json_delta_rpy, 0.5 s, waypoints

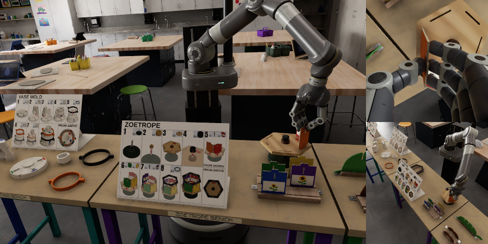R 529 388 196, -10 -9 -99, -72 -69 13, 0, tips 0 -13 175, 30 9 177, 0 9 177, -30 8 178. Base. Camera 1516 -49 673, -91 -5 -40, -2 100 -7

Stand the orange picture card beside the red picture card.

{"arm": {"position": {"x": 0.2, "y": 0.7, "z": -8.6}, "thumb": {"thumb_x": 0.0, "thumb_y": 11.8, "thumb_z": -5.2}, "index": {"index_x": 0.0, "index_y": -6.4, "index_z": -2.6}, "middle": {"middle_x": 0.0, "middle_y": -5.6, "middle_z": -2.1}, "ring": {"ring_x": 0.0, "ring_y": -8.0, "ring_z": -3.0}}, "base": {"forward": 0.1, "left": 0.0, "turn_left": 0.0}}
